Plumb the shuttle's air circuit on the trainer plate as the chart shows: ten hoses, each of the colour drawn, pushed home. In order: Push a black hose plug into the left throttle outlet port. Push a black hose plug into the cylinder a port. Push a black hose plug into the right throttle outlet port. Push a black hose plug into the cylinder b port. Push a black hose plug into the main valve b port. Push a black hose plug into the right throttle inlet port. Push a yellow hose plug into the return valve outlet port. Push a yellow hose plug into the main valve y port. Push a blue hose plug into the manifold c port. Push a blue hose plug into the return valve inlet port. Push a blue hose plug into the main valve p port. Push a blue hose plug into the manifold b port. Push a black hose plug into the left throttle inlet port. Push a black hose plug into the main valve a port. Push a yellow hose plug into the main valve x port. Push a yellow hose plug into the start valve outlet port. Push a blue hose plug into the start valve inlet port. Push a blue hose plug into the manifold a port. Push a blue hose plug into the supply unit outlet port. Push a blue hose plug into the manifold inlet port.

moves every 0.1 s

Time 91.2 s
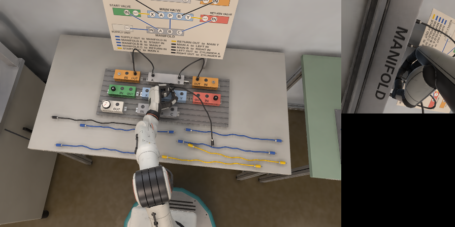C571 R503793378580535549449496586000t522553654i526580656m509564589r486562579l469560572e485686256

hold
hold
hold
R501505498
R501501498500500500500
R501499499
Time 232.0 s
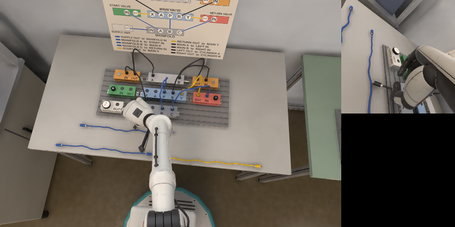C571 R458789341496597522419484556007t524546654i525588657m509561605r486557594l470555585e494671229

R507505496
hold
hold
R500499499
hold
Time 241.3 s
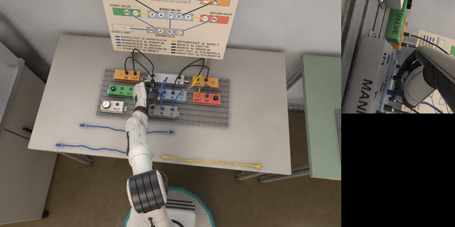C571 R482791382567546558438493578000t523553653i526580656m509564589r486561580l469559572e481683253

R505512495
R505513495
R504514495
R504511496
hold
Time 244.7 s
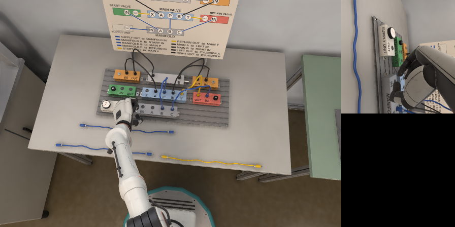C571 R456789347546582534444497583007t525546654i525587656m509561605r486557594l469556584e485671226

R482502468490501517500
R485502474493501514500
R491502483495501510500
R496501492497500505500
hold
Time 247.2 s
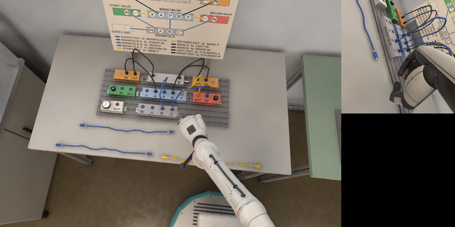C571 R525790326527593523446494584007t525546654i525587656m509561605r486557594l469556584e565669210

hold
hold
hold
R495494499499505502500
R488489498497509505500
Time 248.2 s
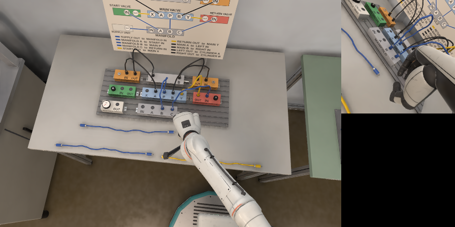C571 R512782322510600501476501597007t525546654i525587656m509561605r486557594l469556584e564669210

R485490491486513518500
R487493490487512519500
R489496489487511520500
R492500487488510521500
R494503486490510521500
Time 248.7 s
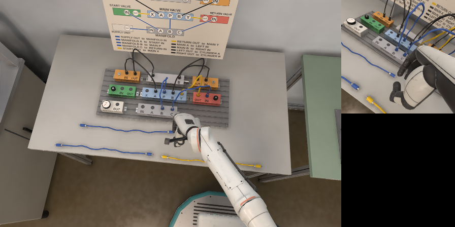C571 R502779315472594479494520598007t525546654i525587656m509561605r486557594l469556584e565669211

R497507484493509519500
R499512481497509517500
R502516479501510514500
R504518478503510509500
R506519478505508503500
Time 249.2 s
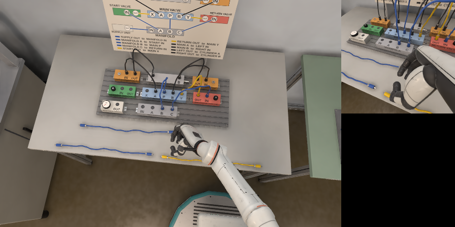C571 R499785305444581483504524597007t525546654i525587656m509561605r486557594l469556584e568668204

R506520480506506499500
R507520480508504495500
R506519481511502490500
R505516485510500489500
R504510491505500493500
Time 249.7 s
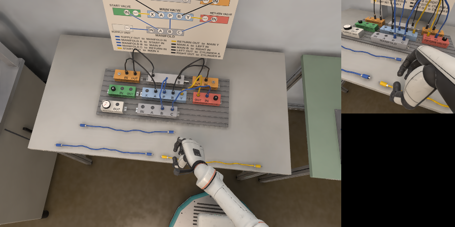C571 R502795297453588500512506599007t525546654i525587656m509561605r486557594l469556584e570668198

R503506495501500497500
hold
hold
R501500500
hold
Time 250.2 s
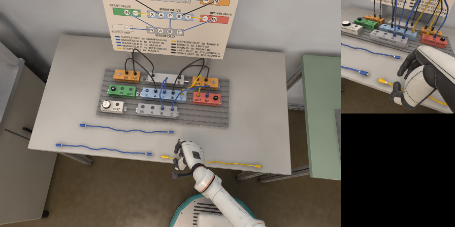C571 R503797295455590501512505599007t525546654i525587656m509561605r486557594l469556584e570668198

hold
R501499500
R500500500
R492503500500501500500
R483507501500502500500
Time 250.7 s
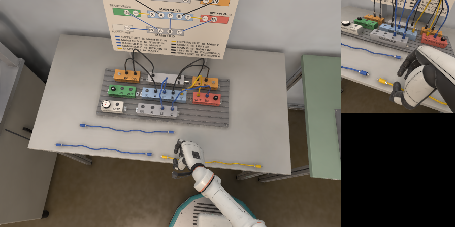C571 R501798296455590501513505599007t525546654i525587656m509561605r486557594l469556584e569668199

R478509502500502500500
R479509502500502500500
R484509500
R490507500
R496508500
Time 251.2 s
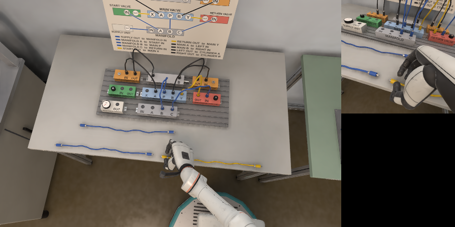C571 R492803297456590502516505599007t525546654i525587656m509561605r486557594l469556584e562669208

R499509499500501500500
R501510499
R501509499
R501508499
R500506499
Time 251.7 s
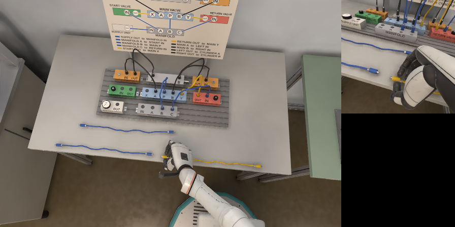C571 R491808297456590503516505599007t525546654i525587655m509561605r486557594l469556584e559670212

hold
Rt500502501i500500502
Rt500504501i500497502
hold
Rt499504500i500497501
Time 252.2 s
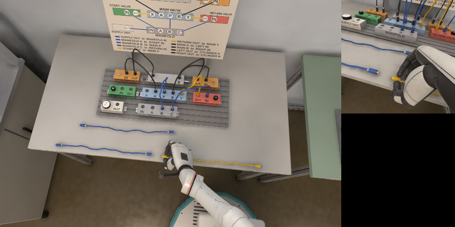C571 R491808297456590503517504599002t525549655i526584656m509561605r486557594l469556584e558670212

Rt499503500i500496501
Rt499503500
Rt500501499i500498500
Rt501510495i502491495m500500497r500500497l501500497
Rt502518490i503483490m500500495r500500496
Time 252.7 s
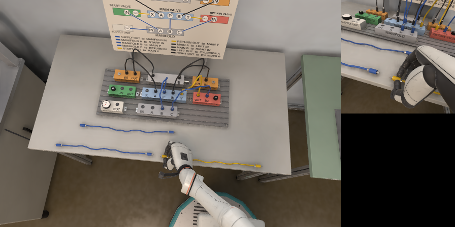C571 R491809297456590503516504599000t525551654i526581655m509561604r486557593l470556584e558670212

Rt502521489i503482489r500500496l501501496
Ri504481490m500500495r500500496l501501496
Rt502521490m500500496r500500496
Rm500500496r500501496l500501497
Rm500500496r500501496l500501497
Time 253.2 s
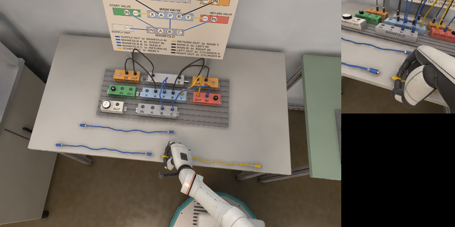C571 R491809297456590503516505599000t524553653i526580655m509562596r486557586l470557578e558670212

R502503498m500500496r500501496l500501497
Rm500500496r499501496l500501497
Rt504520490m500501496r499501496l500501497
R502500498
R502496498m500502498r500502498l500501498
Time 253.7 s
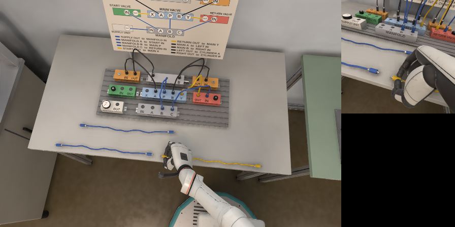C571 R491809297456590503516505599000t525553653i526580655m509563590r486559580l469559573e558670212

R501490498
R500484500501499500500t503519490i504483490r500502499
R498480501502498499500t503515493i503486493m500501499r499502499
R494478502503497498500i503487493
R483474505508494495500t502510495i502490495
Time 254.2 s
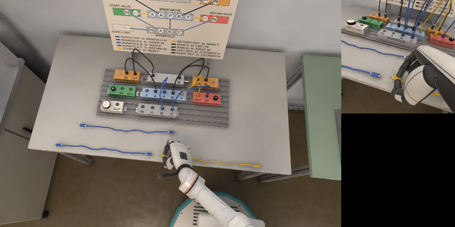C571 R490800297458590504514502599000t525553654i527580655m509565588r485561579l469560572e563669206

R472471510513490491500t501509496i501491496
R466471514516488487500t501511494i501489494
R465471516516489485500t502514493i502487493
R466472520516490483500t502516492i503485491
R468474523516491482500t503518491i504483490
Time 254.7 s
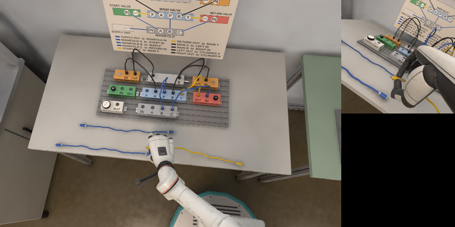C571 R473785306479595524491474596000t525553654i526580656m509565588r485562579l469560572e557670208

R472478526514492481500t503520489i504481488m500499501
R474480530513493479500
R478485533512495478500t503522488i500478487
R482489536510496478500i503479488
R486493539509497477500
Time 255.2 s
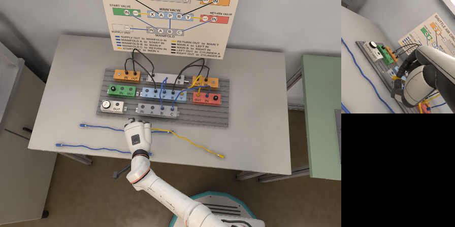C571 R462776324514589543467464587000t525553654i526579656m509564589r485562579l469560572e541676217

R489496542508498476500
R493500545506499475500
R497503547505499475500
R501508551504499475500
R505511553503500476500
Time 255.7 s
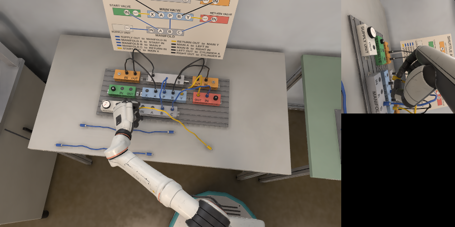C571 R460776350552569549450478584000t525553654i526579656m509564589r485562579l469560572e522693233

R509513553502501478500
R511514552501500479500
R512515548501500482500
R512514541502500486500
R511510531502500490500
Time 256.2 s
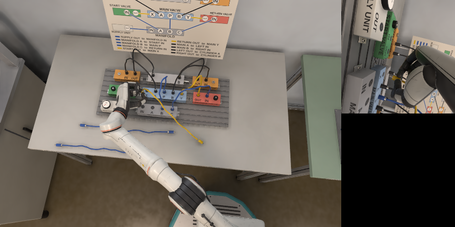C571 R467783376575546547448498586000t525553654i526579656m509564589r485562579l469560572e511722251

R509506521502499494500
R505502512502499497500
hold
Rt503519491i504483490m500501499
Rt503515493i503486492m500501498r500501498l500501499
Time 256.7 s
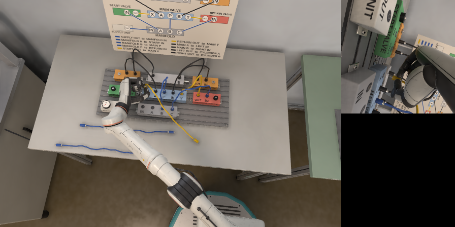C571 R469785382578541547448500586000t525553654i526579656m509564589r485562579l469560572e510730254

Rt502510496i502490495
Ri502491495r500500499
Rm500500501l501499501
hold
hold
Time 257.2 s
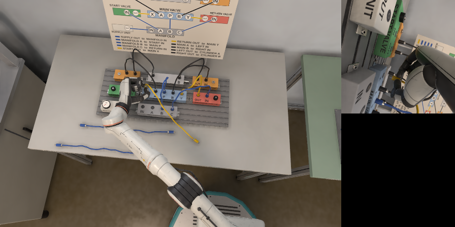C571 R469785382578541547448500585000t526552655i526580656m509565588r486562578l468560571e510729254

hold
hold
hold
Rr500500501
hold
R501498499
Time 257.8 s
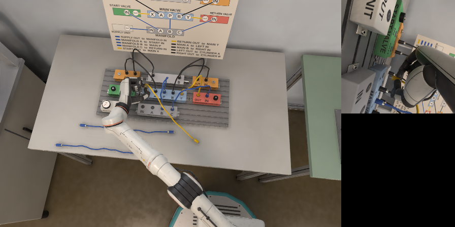C571 R469785382578541548448500585000t526553655i526580656m509565588r486561579l468560572e510729254

hold
hold
R501499499
hold
hold
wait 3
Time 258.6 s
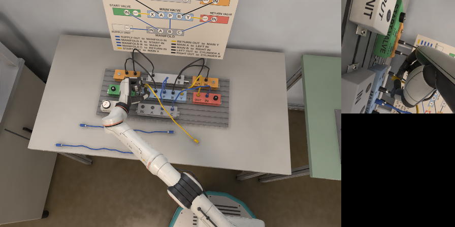C571 R469785382578541548448500585000t526553654i526580656m509565588r486561579l468560572e510730254

hold
hold
hold
R503503499502500498500
R504507499504500497500
R503509499504500498500t501511495i502489494
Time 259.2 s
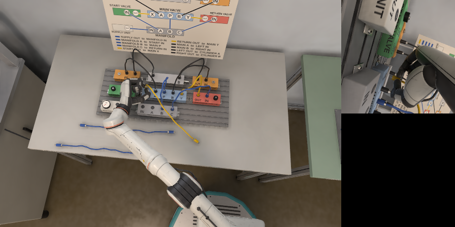C571 R470787382579537549448498585000t526553654i526580656m509565588r486561579l468560572e510731254

R502505499t501513494i502487492
R502504499t502516493i503485491
R501505499t502518491i504483489
R501506499t502514494i503486492r500501499
R501505499t501509496i502490494m500500499
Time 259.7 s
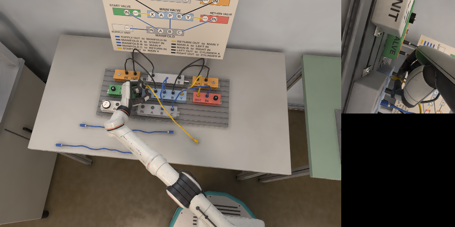C571 R470790382579536549448497585000t525553654i526580656m509565588r486562579l468560572e509733254

R501505498
R501507498t502512495i502488493m500499500r499500500
R502509498t503514494i503486492
R502510498t504517492i504483490m500500501
R502511498t504519491i504481489
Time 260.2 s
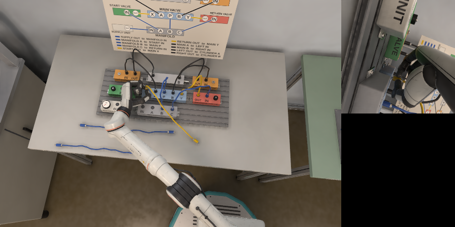C571 R470791382579536550448497585000t523553654i528580656m509564588r485562579l468560572e509733254

R503513498t505520490i502479486
R503511497t507521489i500477484
Ri504477485
R502507498499500499500t508521489i504477485
hold
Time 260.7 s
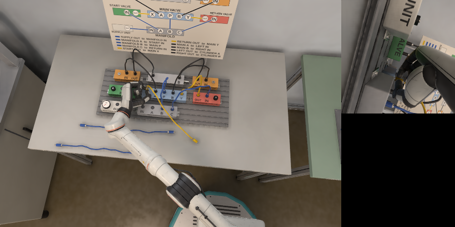C571 R470793382579536549448497585000t521554654i526581657m509564589r485562579l468560572e509734254

hold
R501503499500500500500
R501500499t507516492i504482489
R501499499t502506498i501494497
Rt499500500i500501500
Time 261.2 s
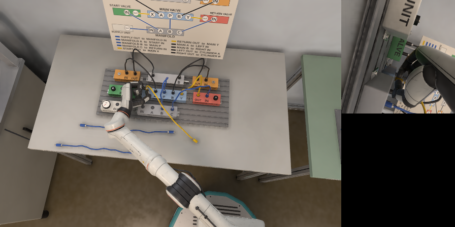C571 R470793382579536549448497585000t522553654i526581657m509564589r485562579l468560572e509734254

Rt499498500i500502500
Rt500497500i500502500
Rt500497500i499503500
Rt500496500i499504500
Rt500496500
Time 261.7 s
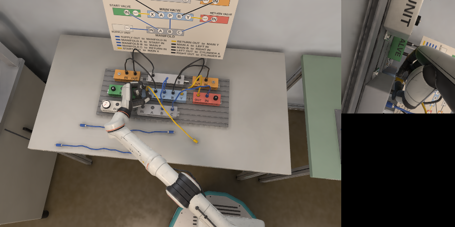C571 R470793382579536549448497585004t521549654i525585657m509564589r485562579l468560572e509734254

Rt500498500
Rt501499500m500498506r500498505l501498504
R501498500t502500500m500497510r501498505l500499505
R503495501501500501500m500497511r501497509l501496506
R506492502t502500500m499500509r501500506l501498506
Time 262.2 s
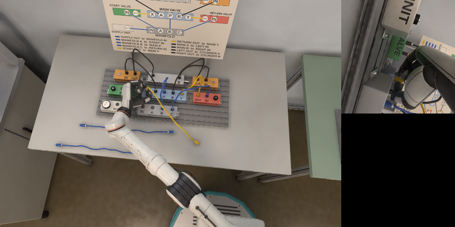C571 R470792382579536550448496585005t523547654i525586657m509561600r486558587l469556578e509733255

R505492502m499501506r499501505l501500504
Rm500500503r499500503l500501504
Rm500500502l500500502
Ri501496499m500500502r500498504l501498503
Ri501494499
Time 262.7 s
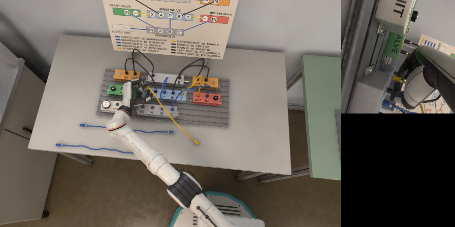C571 R471791383579536550448496585005t524547655i525585657m509561605r486558592l469556584e510732255

hold
Ri500495500m500501501
Ri500495500
Ri500495500
Rt501504498i501497498
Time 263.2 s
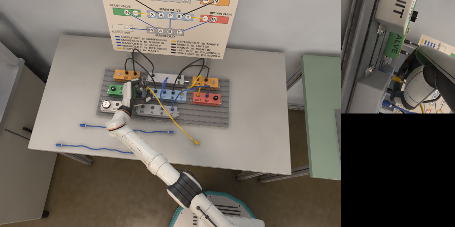C571 R471791383579536550448496585002t524546655i526579657m509562605r486558594l470555584e510732255

Rt502514494i502490493m500500496r500500497l501501497
Rt503522490i504482488m500499495r500500496l501501496
Rt503523489i504480487m500500495r500500496
Rt503522490i504479488m500500495r500500496l501501496
Rm500500495r500501496
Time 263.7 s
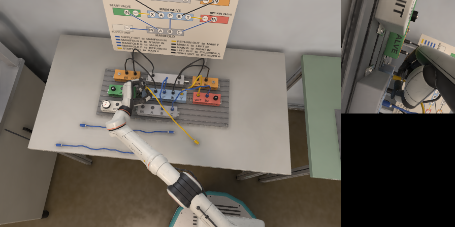C571 R471791383579536550448496585000t524551653i527579656m509562598r486558588l470556579e510732255

R501499498m500500496r500501496l501501497
Rm500500496r500501496l500501497
Rm500500496r500501496l500501497
Ri504478487m500500496r500501496l500501497
R502501499m500501496r500501496l500501497
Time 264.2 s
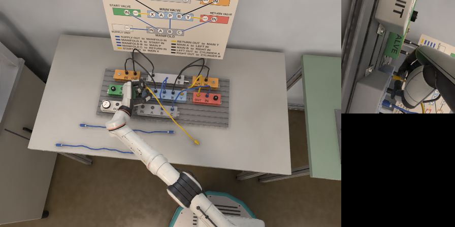C571 R471791383579536550448496585000t524551653i526579656m509562592r486559582l470558574e510732255

R503502499
R504504498m500502498r499502498
R504507497500500500500
R504509497
R504511497
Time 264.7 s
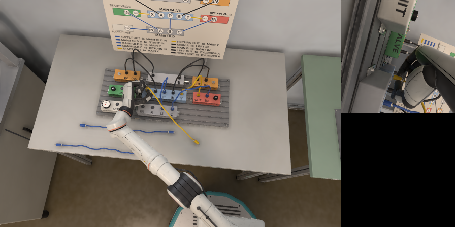C571 R471791383579536550448495585000t523551653i526579656m509564589r485561580l469559573e510731255

R504512497
R503514497
R503514497
hold
hold
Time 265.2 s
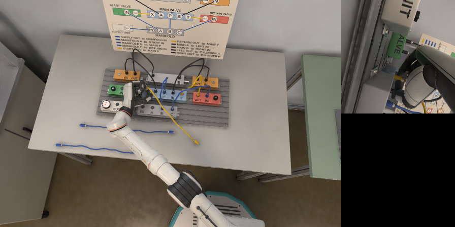C571 R471793383579536550448494585000t523552653i526580656m509564589r485561580l469559573e510732255

hold
hold
R503506497
R502503498500500499500
R501500499500500500500
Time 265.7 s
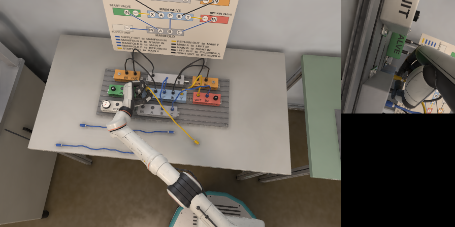C571 R471792383579537550449494586000t523552653i526579656m509564589r485561580l469559573e510732255

R501497499
R501497499
hold
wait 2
R501497499501500500500
R501496498
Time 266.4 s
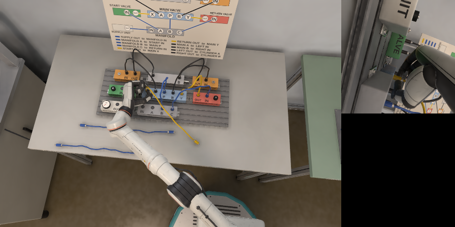C571 R471792383579537550449495586000t524551653i526579656m509564589r485561580l469559573e510732255

hold
hold
hold
Rt502516492i503483490
Rt500505498i501494497
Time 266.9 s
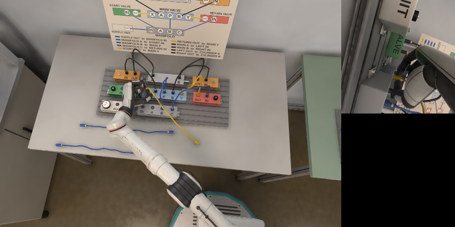C571 R471791383579536550449494586000t526552653i534579657m509564589r485561580l469559573e510732255

Rt499499500i497500500
Rt498498500i492501500
Rt499498499i498501499
Rt500498499i499501499
Rt500496500i499506499m500499502r500499502l500499502
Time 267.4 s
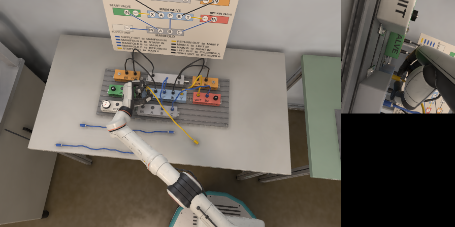C571 R471791383579536550449494586004t524548653i526582657m509564589r485561580l469559573e510732255

Rt500496501i499507499m500499508r500498506l501498505
Rt500498501i499505500m500497511r500498505l500498504
Rt500501501i500501500m500498510r500498509l501498508
R500498498m499500508
R493493493m500500503r500499507l501499505
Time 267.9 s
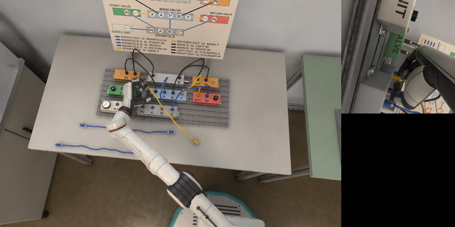C571 R471791383579536550449494586007t524546655i525588656m509561603r486557591l469555582e510732255

R484488487500499500500m500501503r500500503l501500503
R479484482502497499500r500500502
R480484480505495498500
R484485479508492498500
R488488478509488498500m500500501
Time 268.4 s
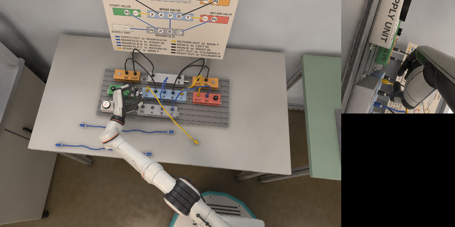C571 R460784374574529561440488579007t524546655i525588656m509562605r486557594l470555584e508725249

R490488477509485499500
R490487475509482501500
R490486474508480503500
R490484473506478505500
R490483473503476508500
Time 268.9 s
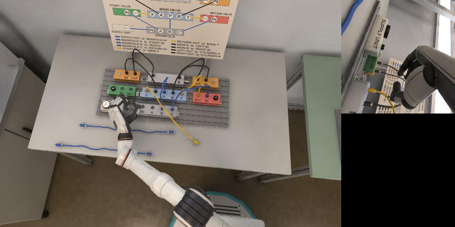C571 R451776361543521588416475548007t524546655i525588656m509562605r486557594l470555584e516703239

R490483473501476509500
R491483474499476510500
R493484475497476510500
R497485476495477509500
R501487478494478508500
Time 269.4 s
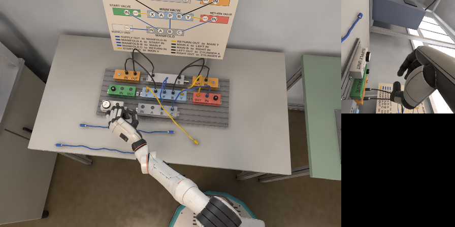C571 R445769348501527596409461512007t524546655i525588656m509562605r486557594l470555584e531687233

R505489479493478507500
R509492481492479506500
R513494482492480505500
R518496484492481503500
R523498485491481501500
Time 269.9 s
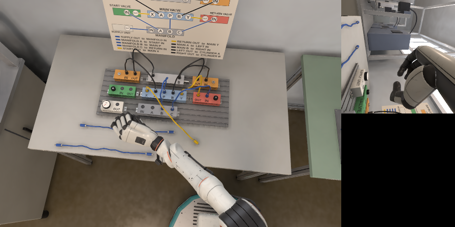C571 R449766335460538583414452481007t524546655i525588656m509562605r486557594l470555584e545680231

R528501487490480500500
R533503488489480498500
R539507490489480495500
R544509492489480493500
R549512493489480490500
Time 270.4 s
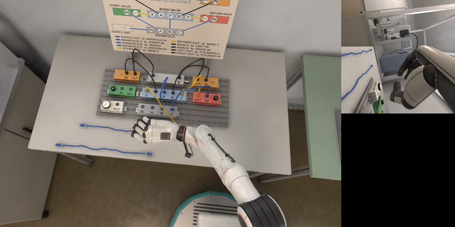C571 R467771327438556555422453459007t524546655i525588656m509562605r486557594l470555584e557678235

R553514495489480487500
R554516497489481484500
R553517498490481482500
R549515498492482480500
R545514499494483479500
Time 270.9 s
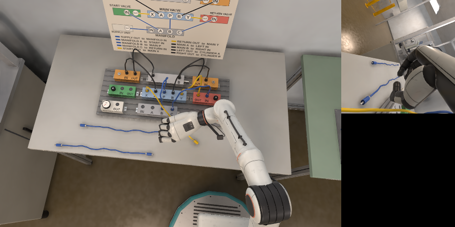C571 R495781322446581522427468439007t524546655i525588656m509562605r486557594l470555584e564683244

R540512499495484478500
R537512498495485477500
R534511498495486475500
R531510499496488476500
R527509499498490478500
